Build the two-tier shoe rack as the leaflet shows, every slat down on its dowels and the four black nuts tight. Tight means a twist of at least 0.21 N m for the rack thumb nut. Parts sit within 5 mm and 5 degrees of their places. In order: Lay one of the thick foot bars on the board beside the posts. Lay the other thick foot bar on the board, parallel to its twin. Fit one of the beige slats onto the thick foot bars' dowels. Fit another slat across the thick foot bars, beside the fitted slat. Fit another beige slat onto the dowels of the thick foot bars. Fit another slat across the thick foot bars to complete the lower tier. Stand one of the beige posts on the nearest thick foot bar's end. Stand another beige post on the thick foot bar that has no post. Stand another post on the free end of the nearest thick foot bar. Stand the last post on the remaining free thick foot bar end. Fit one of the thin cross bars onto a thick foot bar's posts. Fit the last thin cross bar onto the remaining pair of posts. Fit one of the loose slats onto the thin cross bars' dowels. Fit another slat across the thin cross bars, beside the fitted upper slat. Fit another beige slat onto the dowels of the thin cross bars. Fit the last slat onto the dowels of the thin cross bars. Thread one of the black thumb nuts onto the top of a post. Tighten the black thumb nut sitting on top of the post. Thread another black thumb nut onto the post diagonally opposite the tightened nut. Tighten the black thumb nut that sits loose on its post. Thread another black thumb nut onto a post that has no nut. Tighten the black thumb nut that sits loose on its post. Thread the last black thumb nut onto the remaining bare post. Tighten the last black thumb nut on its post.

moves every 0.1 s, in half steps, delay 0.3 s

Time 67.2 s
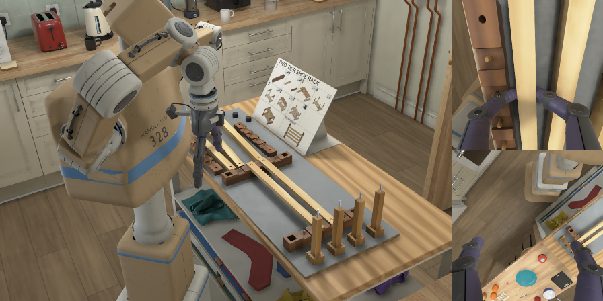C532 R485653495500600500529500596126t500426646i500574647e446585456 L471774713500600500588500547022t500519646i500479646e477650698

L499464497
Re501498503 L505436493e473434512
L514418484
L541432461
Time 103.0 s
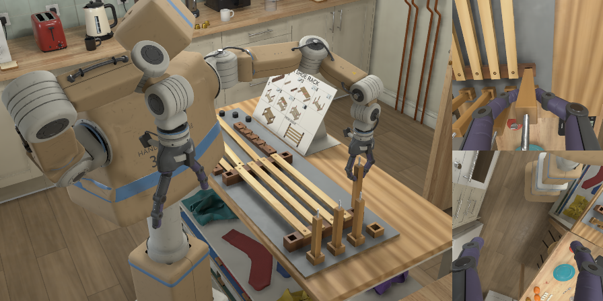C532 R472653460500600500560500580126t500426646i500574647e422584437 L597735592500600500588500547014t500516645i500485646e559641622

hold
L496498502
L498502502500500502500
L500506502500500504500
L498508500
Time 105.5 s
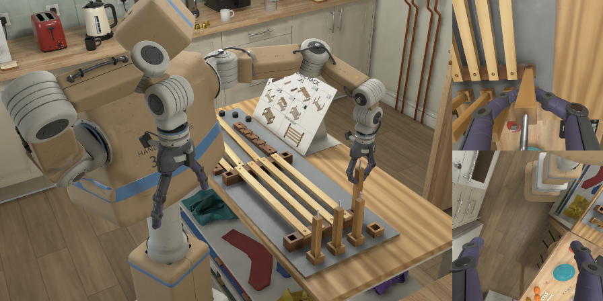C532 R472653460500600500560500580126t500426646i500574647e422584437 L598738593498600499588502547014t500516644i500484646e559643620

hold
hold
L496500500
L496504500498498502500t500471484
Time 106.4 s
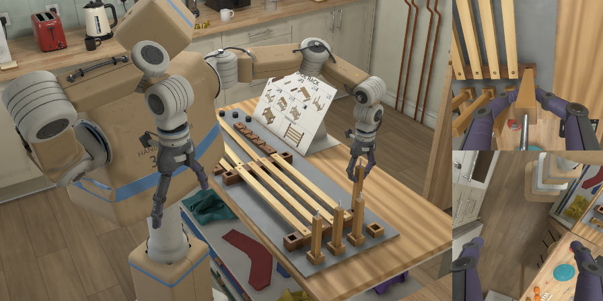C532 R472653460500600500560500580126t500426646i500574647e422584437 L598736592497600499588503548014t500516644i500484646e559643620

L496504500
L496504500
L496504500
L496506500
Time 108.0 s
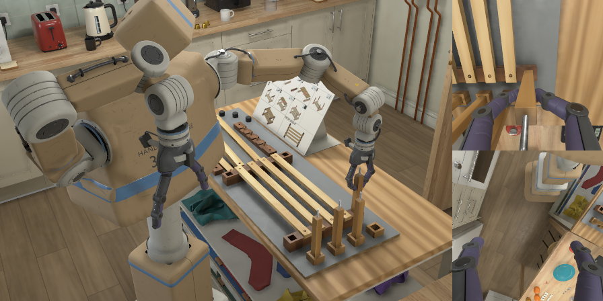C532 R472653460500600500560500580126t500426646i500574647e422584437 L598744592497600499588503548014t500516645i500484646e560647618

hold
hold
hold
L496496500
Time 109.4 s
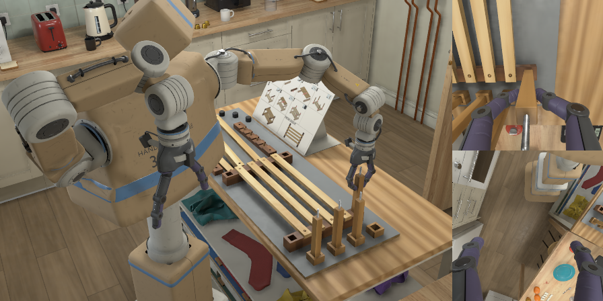C532 R472653460500600500560500580126t500426646i500574647e422584437 L598744592497600499588503548018t500518645i500483646e560647617

Lt500504501i500495500
hold
L498498492
L504500482
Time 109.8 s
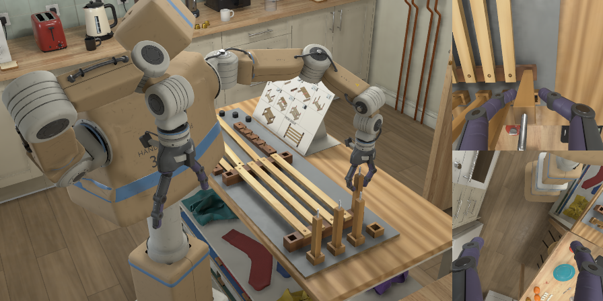C532 R472653460500600500560500580126t500426646i500574647e422584437 L598744592497600499588503548030t500524645i500477646e560647617

L510488464
L512468446
L506440442500502498500
L490414450
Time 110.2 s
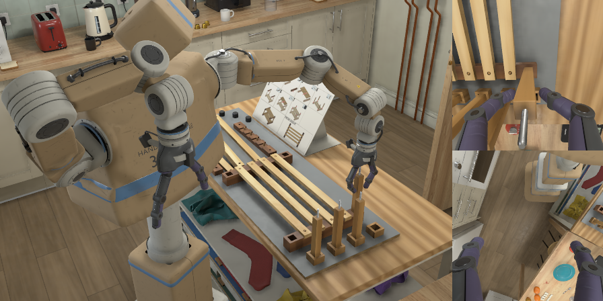C532 R472653460500600500560500580126t500426646i500574647e422584437 L599745590497600499588504548033t500525646i500475646e560647615

L474414450502500498500e504450490
L462428438502500498500e504448478
L459456436502500498500e506464472
L466482446502500498500e504484466
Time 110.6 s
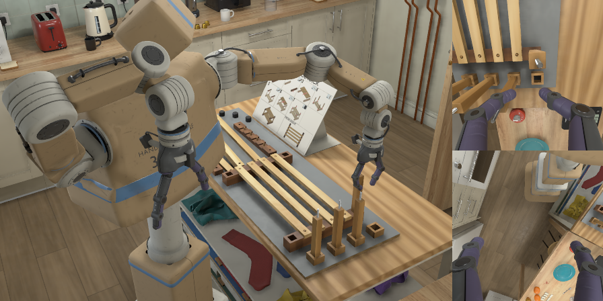C532 R472653460500600500560500580126t500426646i500574647e422584437 L600732579498600498588503547033t500525646i500475646e562642610

L478498464
hold
hold
hold
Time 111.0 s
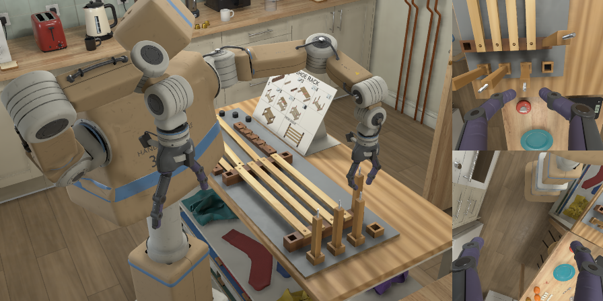C532 R472653460500600500560500580126t500426646i500574647e422584437 L593725567500600500588500547033t500525646i500475646e563634607

L496498500
L496508500
L496520500
L498528500
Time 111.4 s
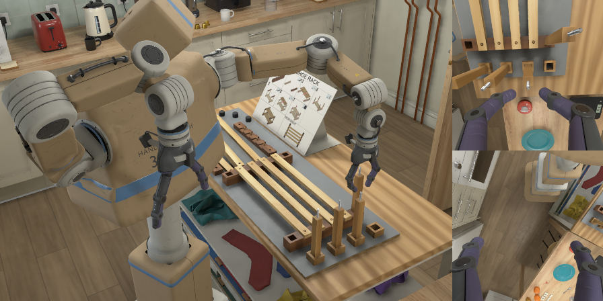C532 R472653460500600500560500580126t500426646i500574647e422584437 L593725566500600500588500547033t500525646i500475646e563634606

L498530498
L496530500
L496528500
L496530500
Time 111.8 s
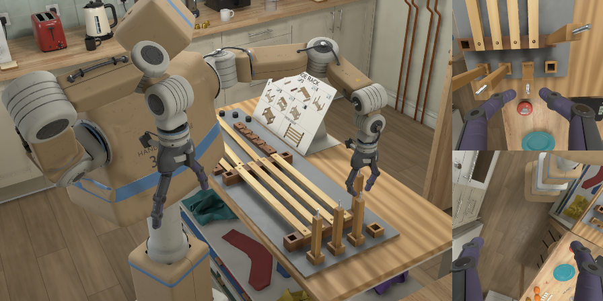C532 R472653460500600500560500580126t500426646i500574647e422584437 L593730566500600500588500547033t500525646i500475646e563637605

L496530500
L496528500
L496528500
L496530500
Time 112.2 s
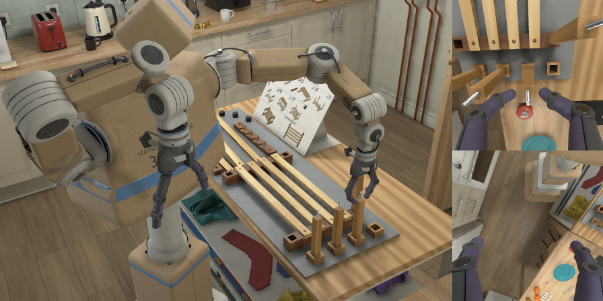C532 R472653460500600500560500580126t500426646i500574647e422584437 L593737566499600500588500547033t500525646i500475646e563641603

L496530500
L498528502
L498524500
L496514500
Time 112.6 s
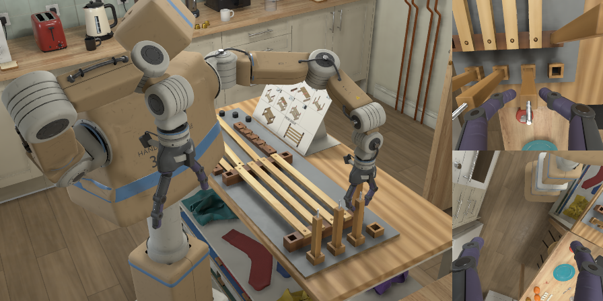C532 R472653460500600500560500580126t500426646i500574647e422584437 L593744566499600500588500547033t500525646i500475646e563645601

hold
hold
hold
Lt500495500i500504500
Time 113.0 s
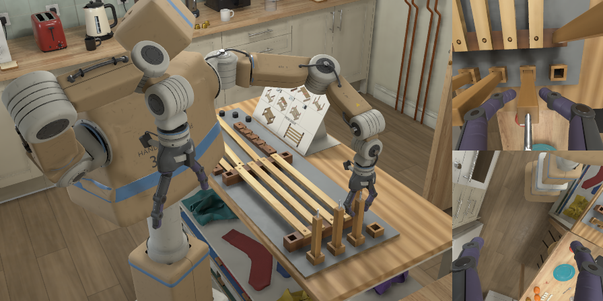C532 R472653460500600500560500580126t500426646i500574647e422584437 L593749566500600500588500547033t500525646i500475646e563648600

hold
Lt500495500
Lt500495500i500504500
Lt500495500i500504500
Lt500495500
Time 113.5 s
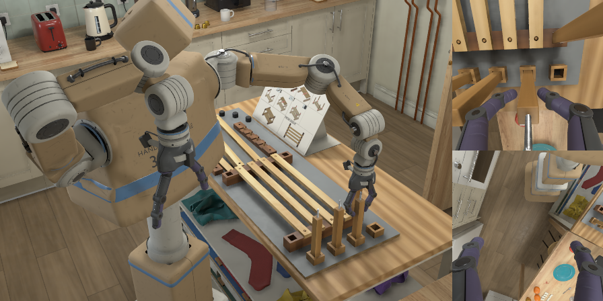C532 R472653460500600500560500580126t500426646i500574647e422584437 L593749566500600500588500547027t500522646i500478646e563648600

Lt500499500i500499500
Lt500489495i500518493
Lt500477488i500535482
Lt500469481i500545471
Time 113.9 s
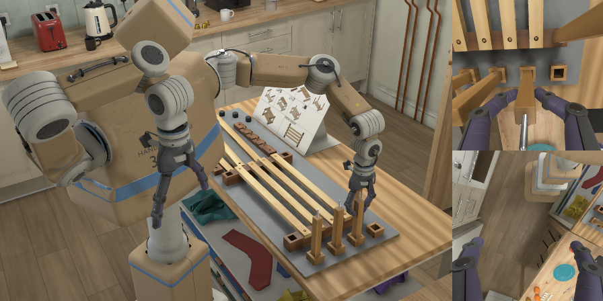C532 R472653460500600500560500580126t500426646i500574647e422584437 L593749566500600500588500547019t500517646i500480646e563648600

L496488500t500470482i500543472
L496476500t500470482i500543472
L496452500
L496426500
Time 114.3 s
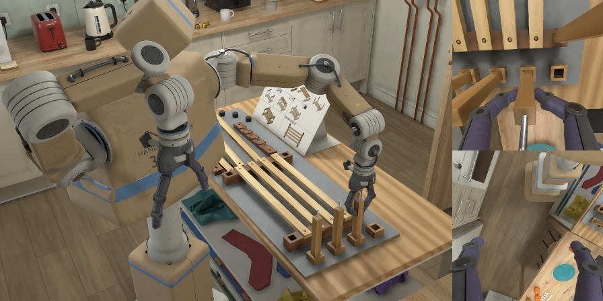C532 R472653460500600500560500580126t500426646i500574647e422584437 L593749566500600500588500547015t500515645i500483645e563648600

L490412516500492500500
L478414544500480500500
Re504502500 L471426572500468500500e483462578
L471440588500460502500e475462584
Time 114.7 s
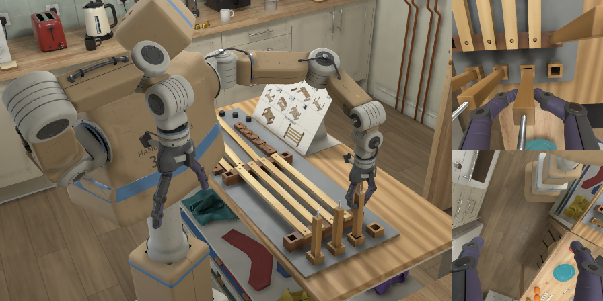C532 R472653460500600500560500580126t500426646i500574647e422584437 L593740566500600500588500547015t500514645i500483645e563643603

L475458596500456502500e469478582
L483478602502454502500e467498578
L491500606502452502500e467514566
L501522606500452502500e466518558
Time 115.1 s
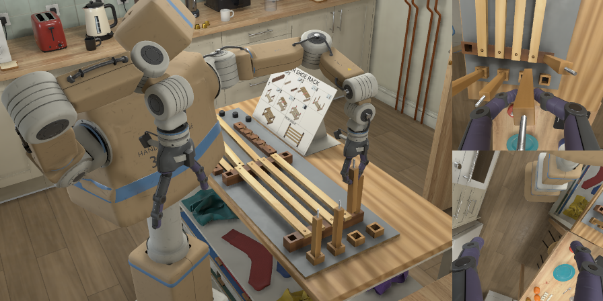C532 R472653460500600500560500580126t500426646i500574647e422584437 L588725579501600499577500564015t500514645i500483645e559634620

L511534602500454502500
L517536596502458500500
L519532586502462500500
L517522562500470498500
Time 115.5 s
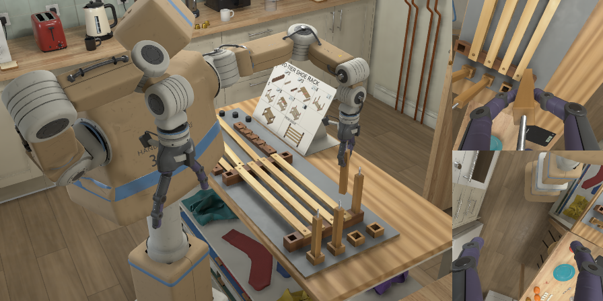C532 R472653460500600500560500580126t500426646i500574647e422584436 L587725601500600499550501586015t500514645i500483645e551636636

L512512536500482498500
L502504516
L498498502
L496496500502500498500
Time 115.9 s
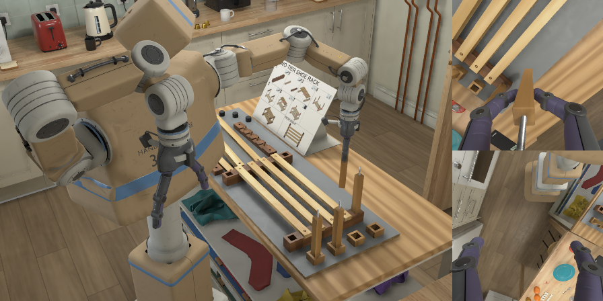C532 R472653460500600500560500580126t500426646i500574647e422584436 L591732619499600499525501597015t500514645i500483645e548639640

hold
hold
B500500504
B500499516
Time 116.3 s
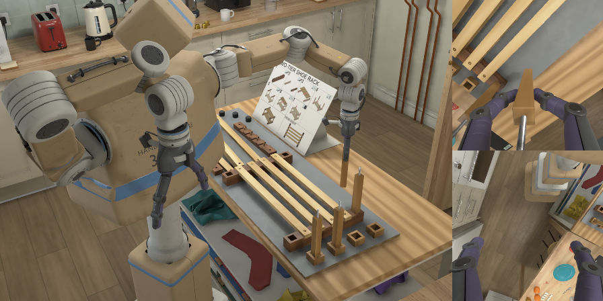C532 R472653460500600500560500580126t500426646i500574647e422584436 L592733621500600500522500598015t500514645i500483645e548640641

B500498533
B500497548
B500496560
B499496566
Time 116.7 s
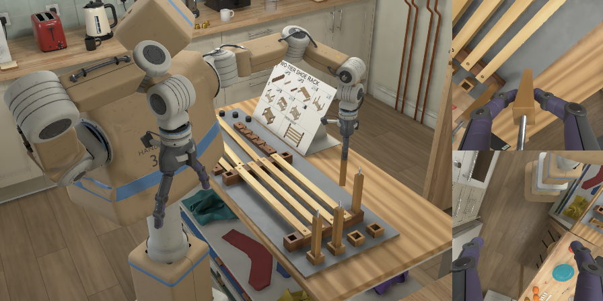C532 R474653460500600500558500581126t500426646i500574647e424584436 L591733624500600500520500598015t500514645i500483645e546639643

B499496569
B500496561
B500496552
B500498537
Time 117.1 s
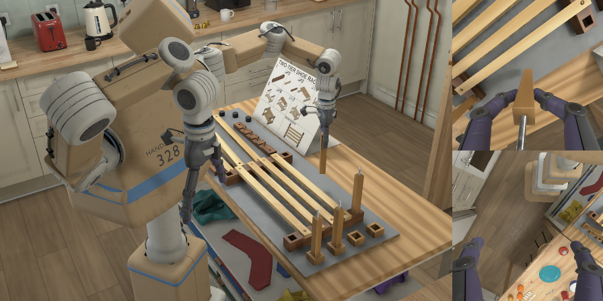C532 R486653465500600500544500590126t500426646i500574647e441584433 L574733645500600500503500600015t500514645i500483645e527640657

B500499520
Lt500471484i500544471
hold
hold
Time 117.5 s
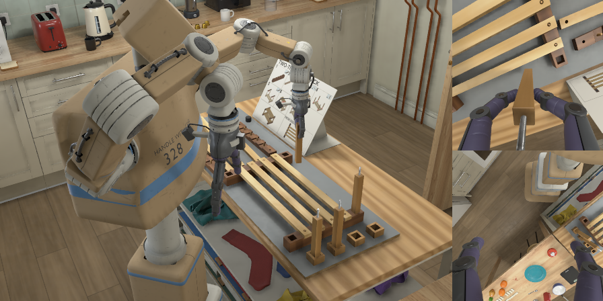C532 R496653471500600500530500595126t500426646i500574647e457584432 L556733663500600500488500599015t500514645i500483645e508639667

L492496512500494500500 B500500500
L486496529500484500500
L480496550500474500500
L475498565500468500500
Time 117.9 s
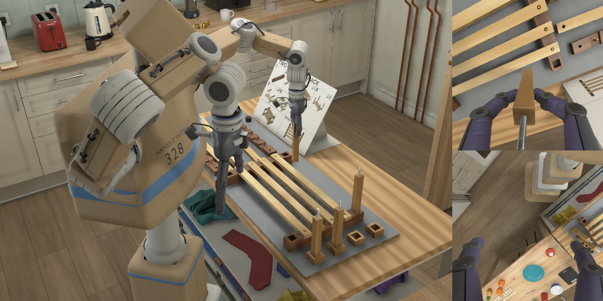C532 R497653472500600500529500596126t500426646i500574647e458584432 L555733664500600500487500599015t500514645i500483645e506640667

L473500571500466500500
L475500565500468500500
L481504548500474500500
L484508533502482501500
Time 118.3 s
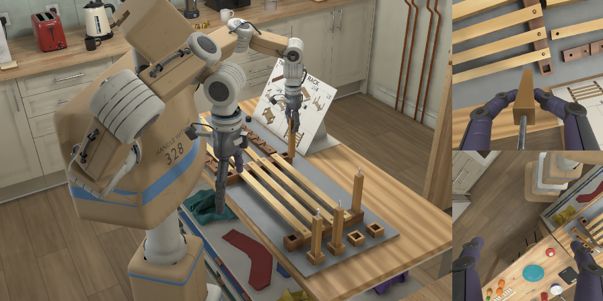C532 R497653472500600500529500596126t500426646i500574647e458584432 L552733672500600500474500597015t500514645i500483645e503640669

L491504514
hold
L496496499
hold
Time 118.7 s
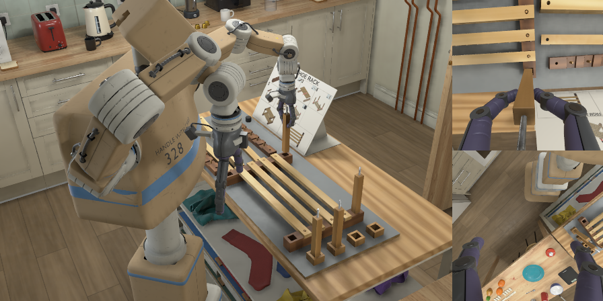C532 R497653472500600500529500596126t500426646i500574647e458584432 L548735685500600499453501588015t500514645i500483645e502641670

hold
L496500501497502497500
L495504502495506496500
L495506502496506499500
L496506499
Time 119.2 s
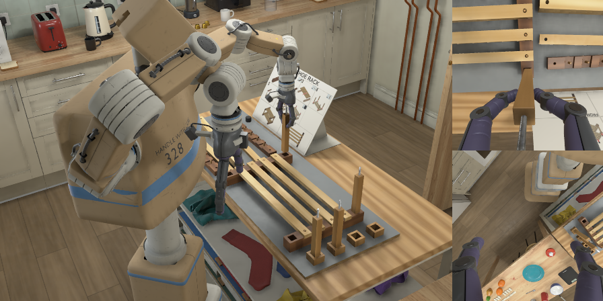C532 R497653472500600500529500596126t500426646i500574647e458584432 L548735686500600500453500588015t500514645i500483645e502641670

L497508497
L499508497
L496506499
L496504499
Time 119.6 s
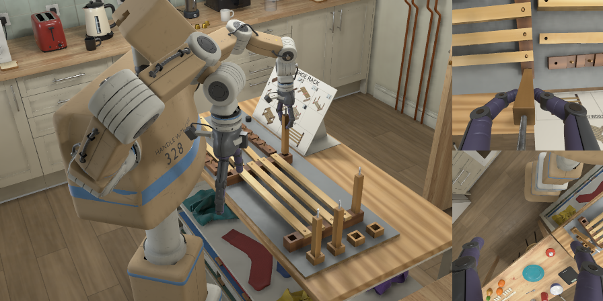C532 R497653472500600500529500596126t500426646i500574647e458584432 L547737686500600497456503590015t500514645i500483645e502642670

L496504499
L496506499
L498496499
L496496499
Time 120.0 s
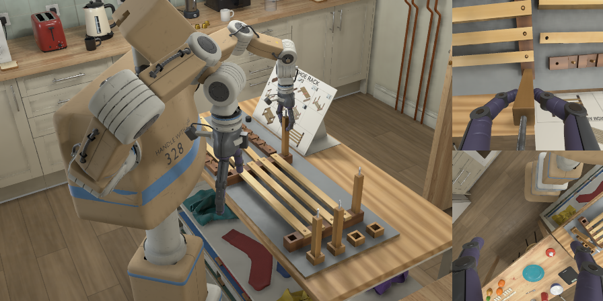C532 R497653472500600500529500596126t500426646i500574647e458584432 L547739686501600497456503590014t500514645i500483645e503642669

hold
hold
hold
hold
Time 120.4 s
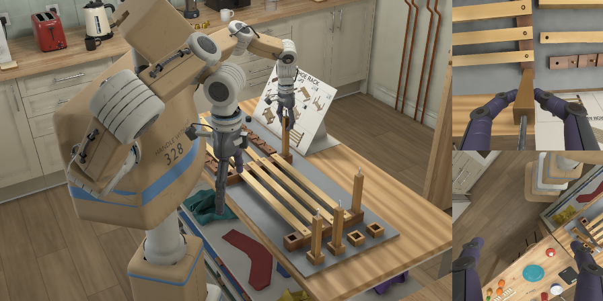C532 R497653472500600500529500596126t500426646i500574647e458584433 L548739686501600497456503590015t500514645i500483645e503642669

L496488499
L496480499
L498476499
L496478499499500502500
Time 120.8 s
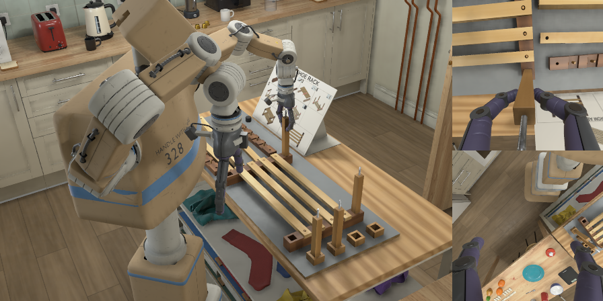C532 R497653472500600500529500596126t500426646i500574647e458584432 L547739686501600497456503590015t500514645i500483645e503642670

hold
L497492497
hold
hold
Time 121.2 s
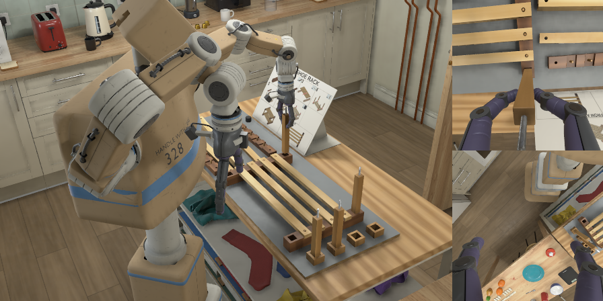C532 R497653472500600500529500596126t500426646i500574647e458584432 L547736686500600497456503590015t500514645i500483645e502641670

hold
L497502497501498498500
L497506497
L496508499
L496506499
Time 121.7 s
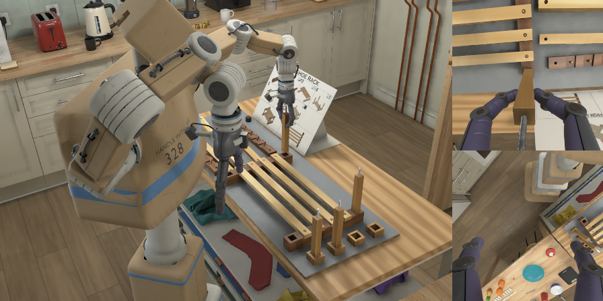C532 R497653472500600500529500596126t500426646i500574647e458584432 L548735686500600497455503589015t500514645i500483645e502641670

L497506497
L497506497
L496506499
L496504499
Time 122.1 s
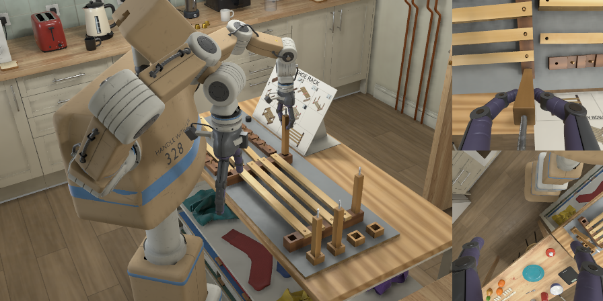C532 R497653472500600500529500596126t500426646i500574647e458584432 L548738686501600497455503589015t500514645i500483645e502642670

L496504499
L496508499
L498496499
L496496499
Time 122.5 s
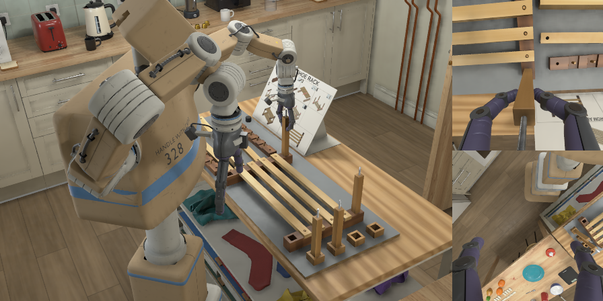C532 R497653472500600500529500596126t500426646i500574647e458584432 L548739686501600497455503589015t500514645i500483645e503642669

hold
hold
hold
hold
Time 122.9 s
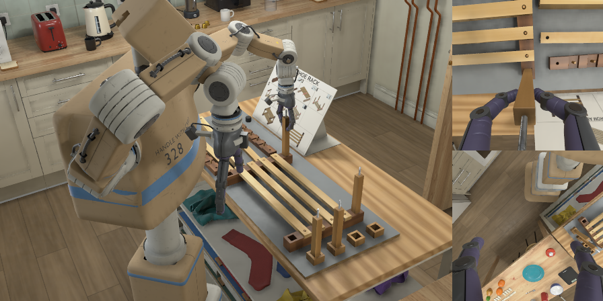C532 R497653472500600500529500596126t500426646i500574647e458584433 L548740686501600497455503589015t500514645i500483645e503643669

L497494497
L496488499
L496480499
L496478499
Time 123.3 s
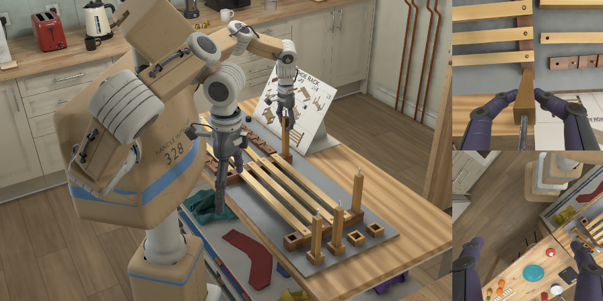C532 R497653472500600500529500596126t500426646i500574647e458584432 L548739686501600497455503589015t500514645i500483645e503642669

L497478497
L495484496
hold
hold
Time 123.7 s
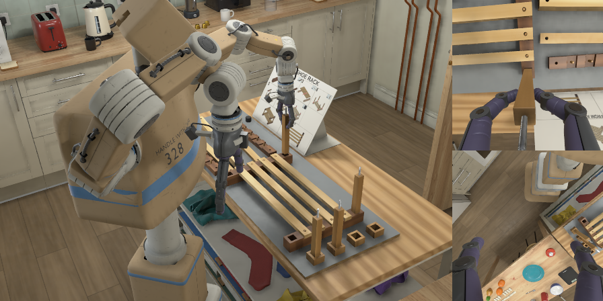C532 R497653472500600500529500596126t500426646i500574647e458584432 L548736686501600497455503589015t500514645i500483645e502642670

hold
L498500499502500501500
L498504499
L497506497
L497506497
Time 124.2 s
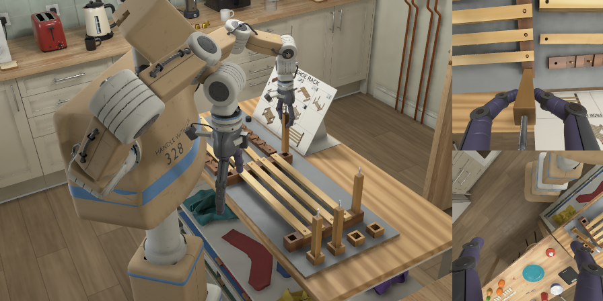C532 R497653472500600500529500596126t500426646i500574647e458584432 L547735686501600497455503589015t500514645i500483645e501641670

L496506499
L496506499
L497506497
L497504497
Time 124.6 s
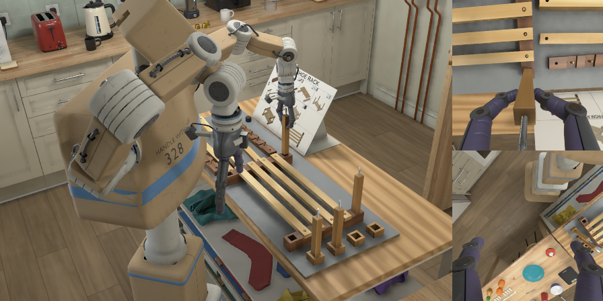C532 R497653472500600500529500596126t500426646i500574647e458584432 L548738686500600498455502589015t500514645i500483645e502642670

L496504499
L496506499
L496508499
L498496499
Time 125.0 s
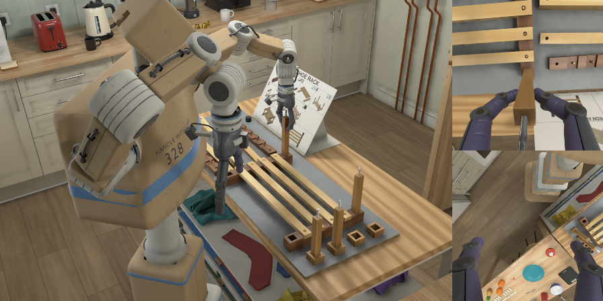C532 R497653472500600500529500596126t500426646i500574647e458584432 L548739686500600498455502589014t500514645i500483645e503642669

hold
L498498499
hold
hold
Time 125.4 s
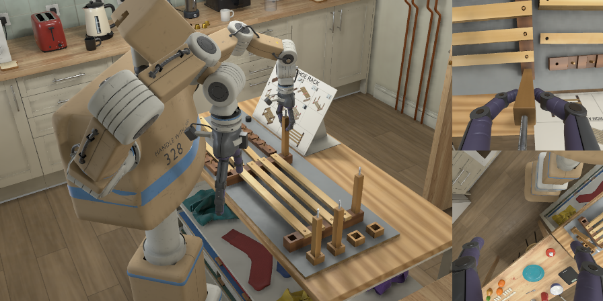C532 R497653472500600500529500596126t500426646i500574647e458584433 L548739686500600498455502589015t500514645i500483645e503643669

hold
L497496497
L498502499
L498506499
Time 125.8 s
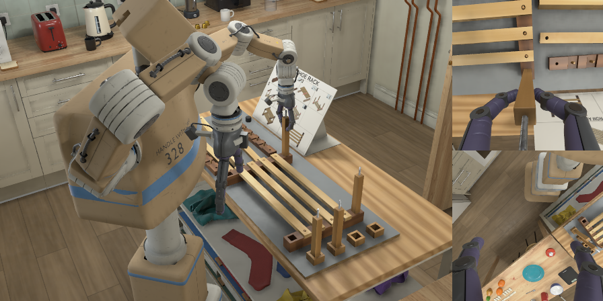C532 R497653472500600500529500596126t500426646i500574647e458584432 L548739686500600498455502589015t500514645i500483645e503643669

L496506499
L494504498
L496502499
L496502499
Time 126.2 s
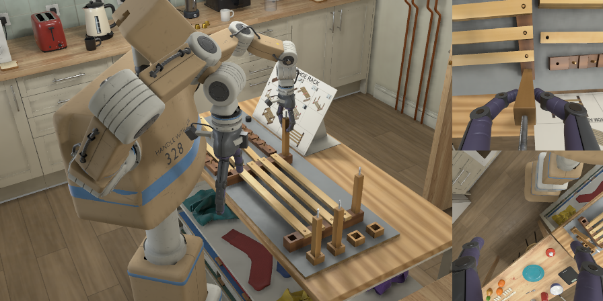C532 R497653472500600500529500596126t500426646i500574647e458584432 L548741686500600498455502589015t500514645i500483645e503643669

L496504499
L496504499
L498504499
L498504499
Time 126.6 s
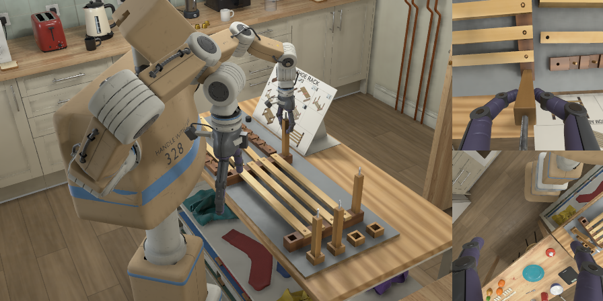C532 R497653472500600500529500596126t500426646i500574647e458584432 L548742686500600498455502589015t500514645i500483645e504643669

L496504499
L496504499
L496506499
L496504499
